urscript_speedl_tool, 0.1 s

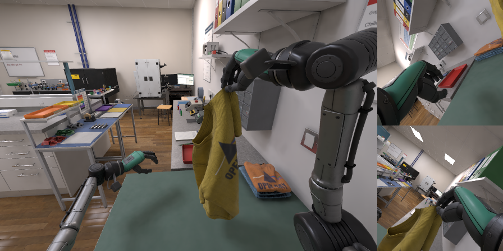R 100 60 385, -22 71 67, -23 -71 67, 0, tips 16 48 121, 22 59 125, 4 57 123, -12 54 122, -27 56 109. L -165 438 570, 52 71 48, -52 71 -48, 30, tips 15 -24 124, 21 -69 125, 4 -70 125, -12 -70 121, -27 -72 109. Base. Head -5 22. Camera 1502, 0 38 92, 100 0 0

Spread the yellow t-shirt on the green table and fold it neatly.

speedl(in_tool([0.000, 0.000, 0.000, 0.00, 0.00, 0.00]), a=5) # right
rq_move(255) # right
set_thumb([0.000, 0.000, 0.000]) # right
set_index([0.000, 0.000, 0.000]) # right
set_middle([0.000, 0.000, 0.000]) # right
set_ring([0.000, 0.000, 0.000]) # right
set_little([0.000, 0.000, 0.000]) # right
speedl(in_tool([0.000, 0.000, 0.000, 0.00, 0.00, 0.00]), a=5) # left
rq_move(176) # left
set_thumb([0.000, 0.000, 0.000]) # left
set_index([0.000, 0.000, 0.000]) # left
set_middle([0.000, 0.000, 0.000]) # left
set_ring([0.000, 0.000, 0.000]) # left
set_little([0.000, 0.000, 0.000]) # left
set_base([0.000, 0.000, 0.00])
set_head([0.00, 0.00])
